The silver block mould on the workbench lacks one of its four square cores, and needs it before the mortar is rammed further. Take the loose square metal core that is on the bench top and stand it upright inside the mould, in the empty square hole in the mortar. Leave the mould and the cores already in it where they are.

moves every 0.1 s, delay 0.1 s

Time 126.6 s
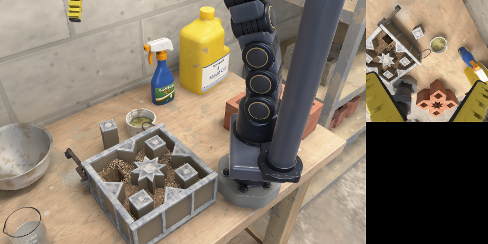C540 R447574432499600500511500599088e491516415

hold
R500506499500499500500
R501515497500496500495
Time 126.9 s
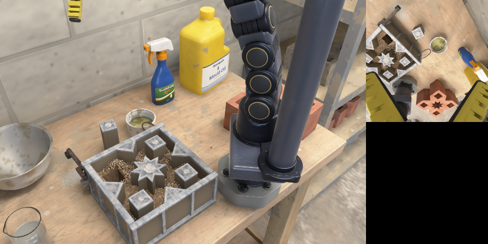C540 R447574432499600500511500599088e491516415

R501527496500493500500
R501540494500491500495
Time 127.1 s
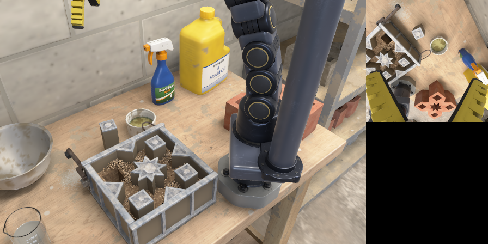C540 R447578431499600500507500600084e491517415

R501548493500489500500
R502550492500488500496
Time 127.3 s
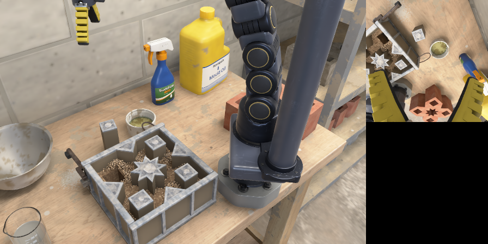C540 R448588430500600500499500600079e489519415

R502550492500487500500
R501552492500487500494
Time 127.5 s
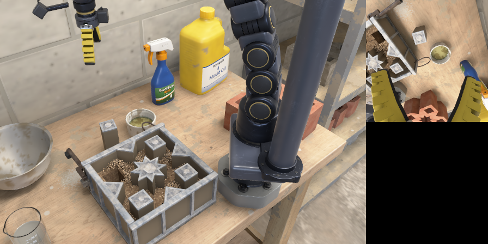C540 R448596429500600500493500600076e487523415

R502552492500487500500
R502551493500486500495
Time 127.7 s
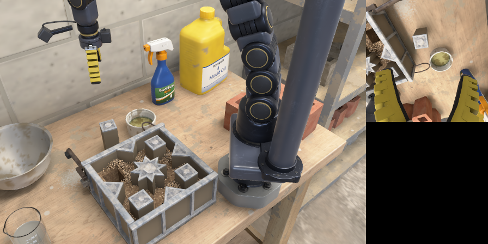C540 R448611426500600500480500598072e484529416

R501551494500487500500
R501550496500490500496
